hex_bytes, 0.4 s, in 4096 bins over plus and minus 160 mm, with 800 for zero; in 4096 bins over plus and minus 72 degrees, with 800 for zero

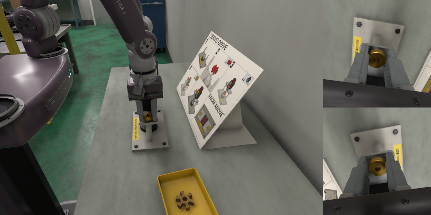R -56 371 516, 0 100 0, -100 0 -10, 29. L -71 371 671, -1 100 0, 100 1 9, 28. Base. Camera 489, -2 55 83, 100 4 0

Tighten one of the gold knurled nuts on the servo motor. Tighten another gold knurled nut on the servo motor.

7FC8168007F7800A36FF17EA8387FD8017FFCDBFF4800800800
